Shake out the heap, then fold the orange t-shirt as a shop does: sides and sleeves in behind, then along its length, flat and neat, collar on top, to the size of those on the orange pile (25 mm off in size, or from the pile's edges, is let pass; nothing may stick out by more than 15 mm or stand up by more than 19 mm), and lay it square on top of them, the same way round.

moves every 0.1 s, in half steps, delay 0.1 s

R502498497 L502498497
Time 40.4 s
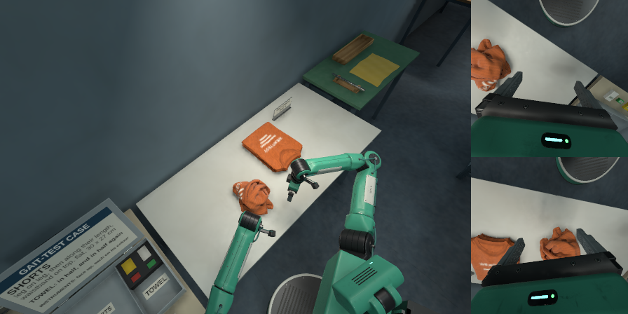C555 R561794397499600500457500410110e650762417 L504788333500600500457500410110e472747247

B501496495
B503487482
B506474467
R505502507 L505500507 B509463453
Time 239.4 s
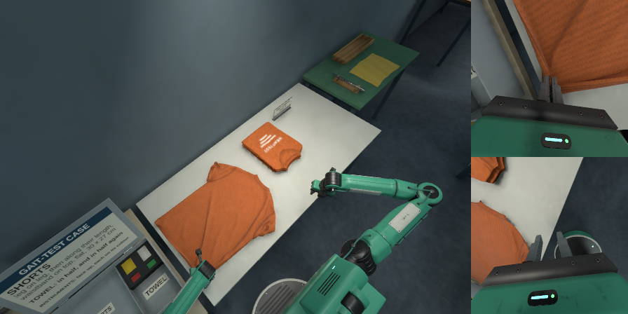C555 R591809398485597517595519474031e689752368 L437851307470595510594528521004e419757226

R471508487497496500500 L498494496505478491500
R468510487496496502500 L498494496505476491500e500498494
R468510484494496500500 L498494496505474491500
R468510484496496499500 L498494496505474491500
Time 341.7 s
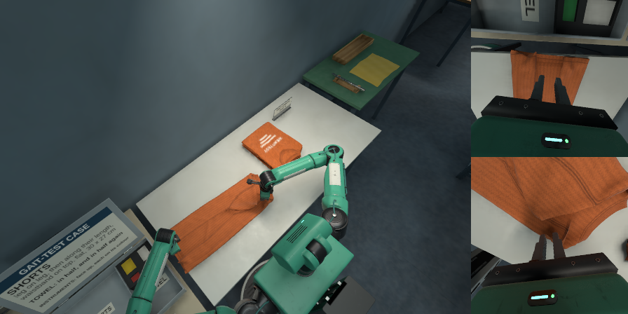C555 R523836407490599498504502600015e617777438 L409824333494600507440491580022e404753239

R498498511499510499500
R495498517500514500500
R495498523500518497500
R494498527500522497500
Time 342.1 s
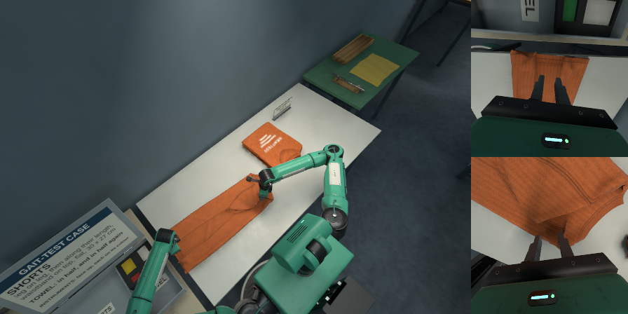C555 R522836411491600498515503599034e616776438 L409824333494600507440491580022e404753239

R491500533500526497500
R490502534498528496500
R490502534498528496500
R490502537500530497500
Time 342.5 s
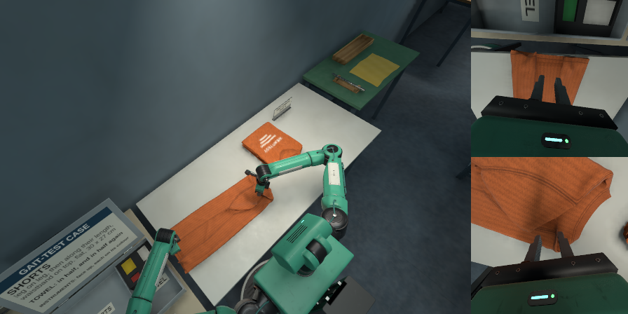C555 R520836419494600498535504594034e614776439 L409824333494600507440491580022e404753239

R490502540500532497500
R490502537500532497500
R489504536501532496500
R489504536501530496500
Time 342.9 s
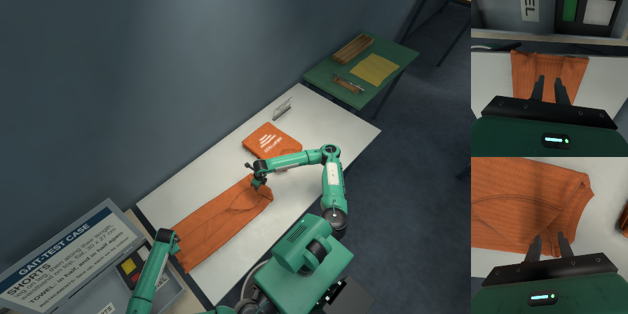C555 R517837427496600499557503582034e612777439 L409824333494600507440491580022e404753239

R490506534500530497500
R490508532500528497500
R491508527501526499500e482500502
R494506524501524499500e483496503 Le497508506
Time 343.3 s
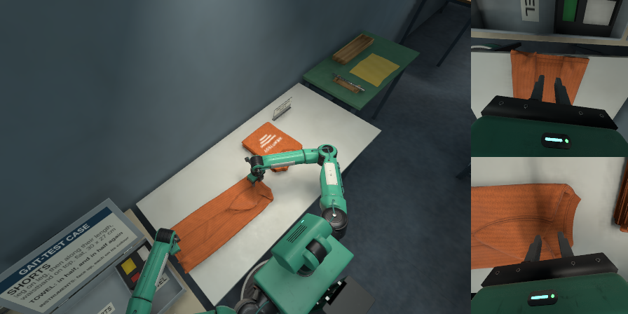C555 R514839435499600499574502568034e608777440 L409824333494600507440491580022e404753239

R495504520501518499500
R495504517501516499500
R498504511501512499500
R499502507
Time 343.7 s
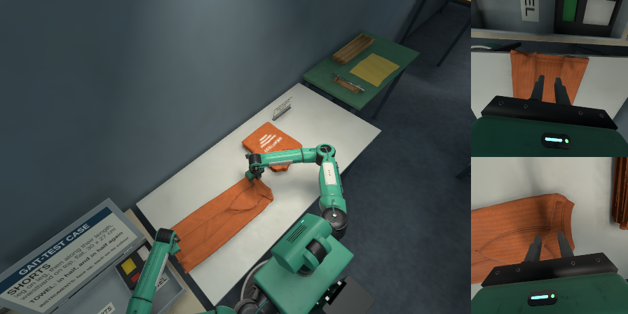C555 R513840439500600500582500558034e607777440 L409824333494600507440491580022e404754239

R499500501500502500500
hold
R501498499
hold
R501498499500500500504
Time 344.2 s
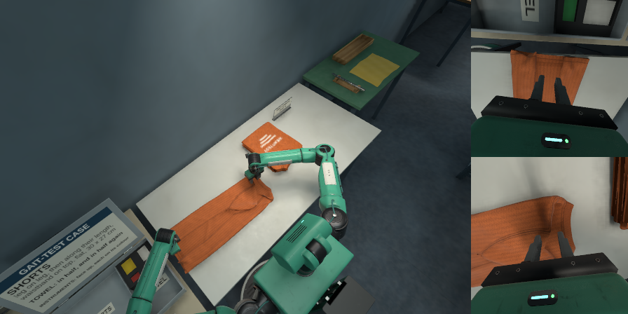C555 R513841439500600500582500557034e606777440 L409824333494600507440491580022e404754239

R500504497
R500510497
R500520494
R498528493
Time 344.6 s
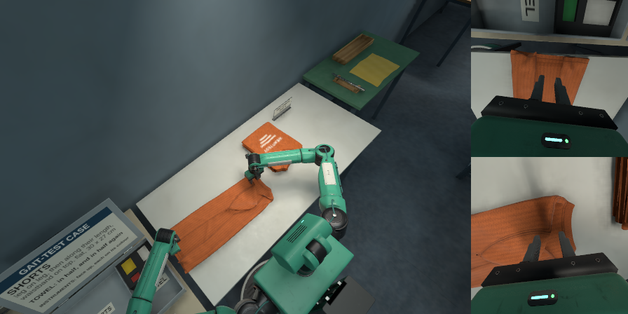C555 R513842439500600500582500557038e606778440 L409824333494600507440491580022e404754239

R497534494
R497534494
R497532494
R498530496
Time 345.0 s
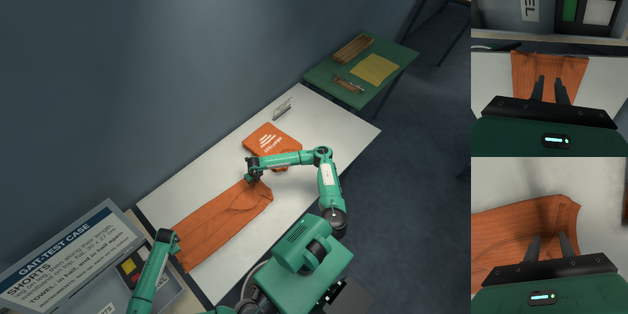C555 R511850438500600499582500557038e604782439 L409824333494600507440491580022e404754239

R500522497
R501514499
hold
R501502499
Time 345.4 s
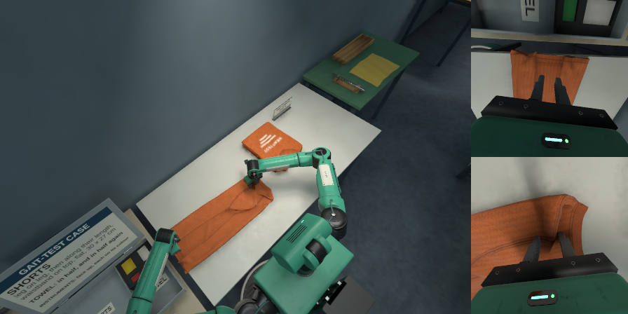C555 R511854437500600500582500557038e603783439 L409824333494600507440491580022e404754239

hold
hold
R503502500501500499490
R504502498501500499490
R504502498500500500497
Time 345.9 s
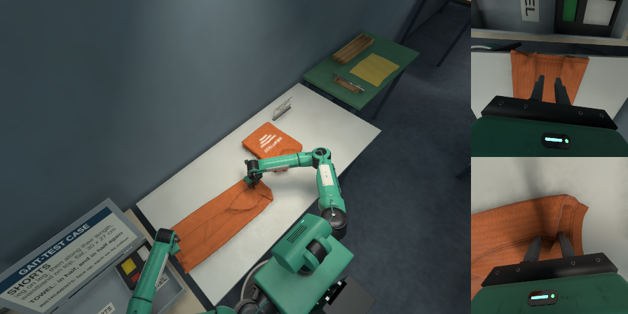C555 R511854437500600500582500557028e603783439 L409824333494600507440491580022e404754239

hold
hold
R503502500501500499500
R503502500501500499490
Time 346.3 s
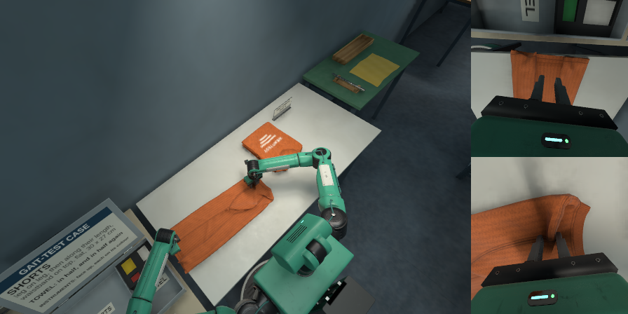C555 R511854437499600500582501557026e603784439 L409824333494600507440491580022e404754239

R504502501501500499490
R506502500500500500497
hold
hold
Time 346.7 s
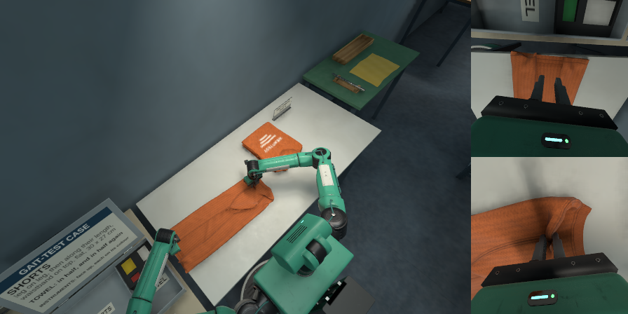C555 R511854437499600500582501557014e604784439 L409824333494600507440491580022e404754239

R503502500501500499493
R503502500501500499493
R503502500500500500495
hold
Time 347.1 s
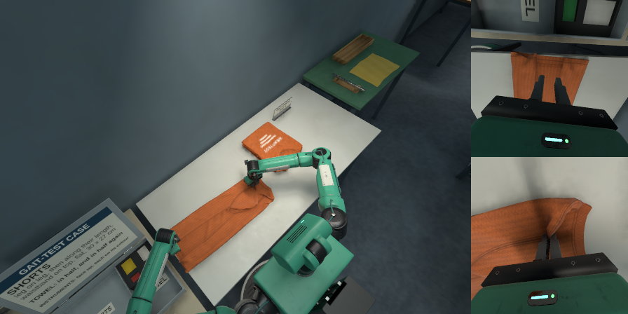C555 R511854437500600500582500557003e604784439 L409824333494600507440491580022e404754239

hold
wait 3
R504498501500500497500
R503492503
R500484506
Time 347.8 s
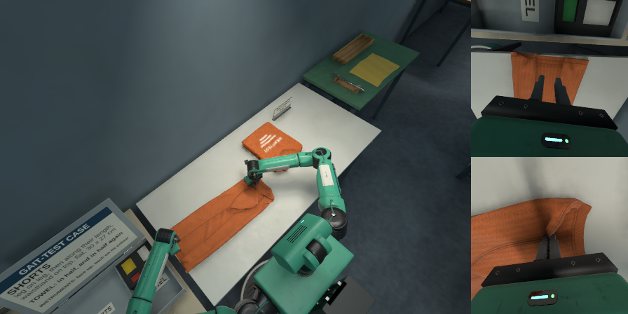C555 R511854438500600500582500557003e603783439 L409824333494600507440491580022e404754239

R497478509
R496476510
R495478512
R495482512
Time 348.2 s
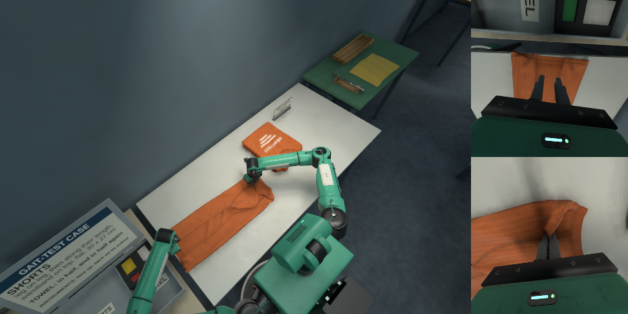C555 R510850440500600500582500557003e602782439 L409824333494600507440491580022e404754239

R495488509
hold
hold
hold
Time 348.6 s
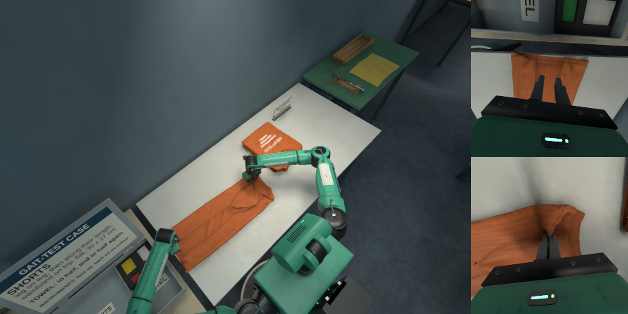C555 R509848441501600500582500557003e602781440 L409824333494600507440491580022e404754239

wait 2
R499496501499500501500
R496494504497500503500
R492492509496498507500
R488492513493496510500
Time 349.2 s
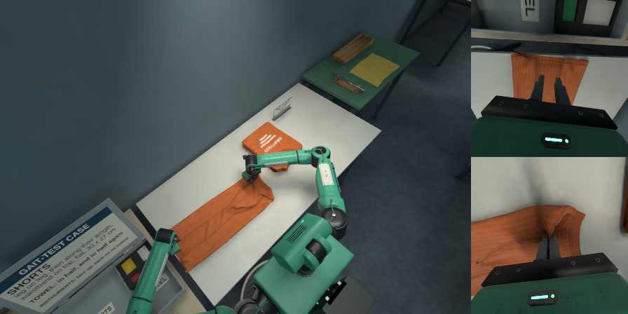C555 R508847442499600499582502557003e602781440 L409824333494600507440491580022e404754239

R485492516492496512500
R482494519491496513500
R481500521488496519500
R480504522485496522500
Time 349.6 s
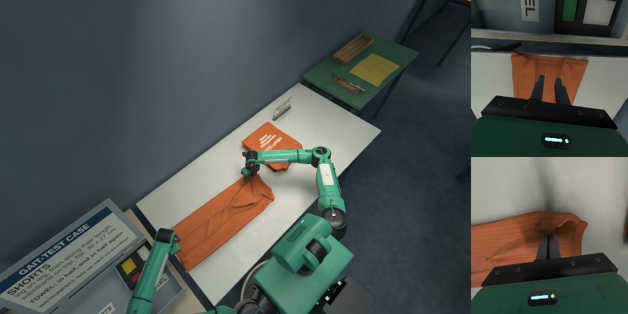C555 R504846446489599491579514560003e603783439 L409824333494600507440491580022e404754239

R485508519484496523500
R491512513485496522500
R496514507488498519500
R502514504488500516500
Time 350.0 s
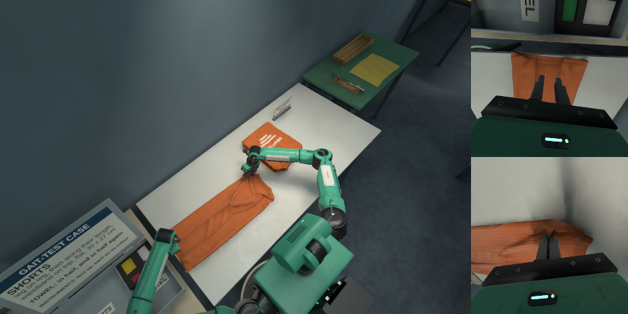C555 R501849450474594480574533559003e606787438 L409824333494600507440491580022e404754239

R503512503492500512500
R503508503496500507500
R503504500
R501500499499500501500
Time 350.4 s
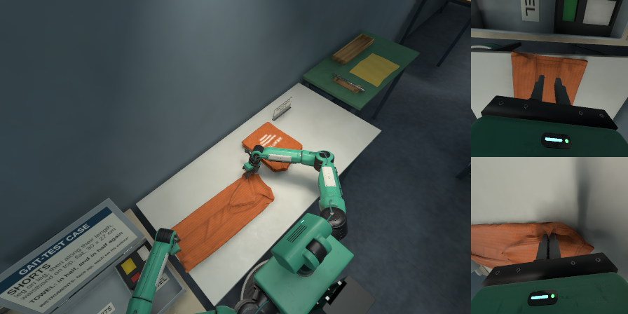C555 R501851451467591475571542557003e608789437 L409824333494600507440491580022e404754239

hold
hold
R504498498496500504500
R507498498490498510500
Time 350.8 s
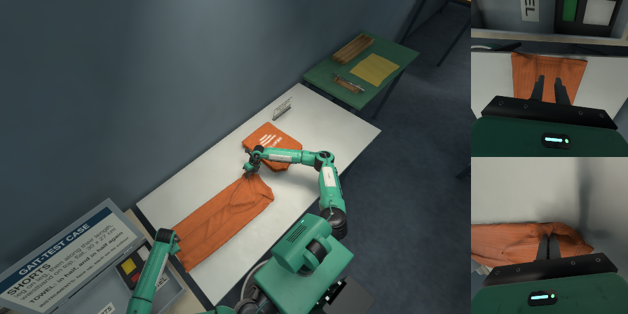C555 R501851451466590474570543557003e609789437 L409824333494600507440491580022e404754239

R510498498485496516500
R510498498484496520500
R510498498485498519500
R508498497488498513500
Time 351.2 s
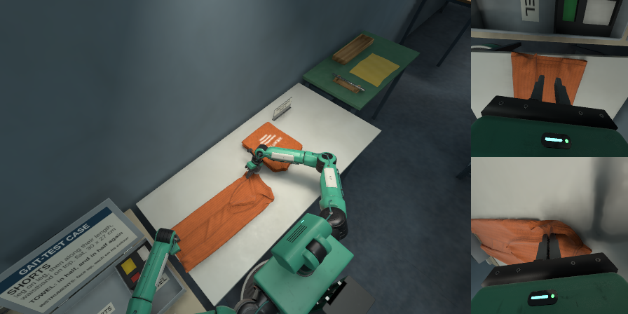C555 R503851451456582464563557553003e613792435 L409824333494600507440491580022e404754239

hold
hold
hold
R501498499500498500515
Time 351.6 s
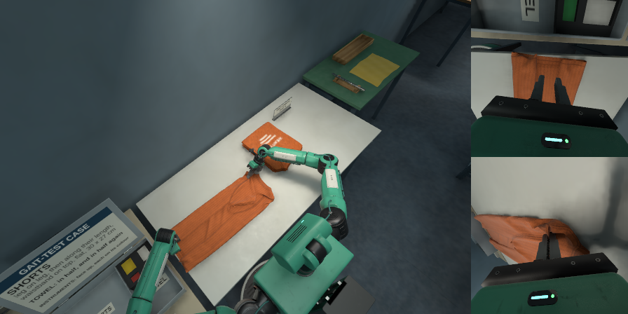C555 R503851451454579460560561551003e614793435 L409824333494600507440491580022e404754239

hold
hold
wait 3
R504496501
R509492505
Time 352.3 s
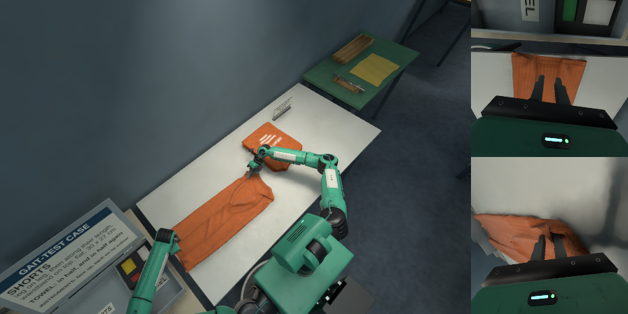C555 R504851451454579460560561552018e614793435 L409824333494600507440491580022e404754239

R515484511499502501500
R517478513501500501500
R522472512508496497500e509476505
R524468509514490494522
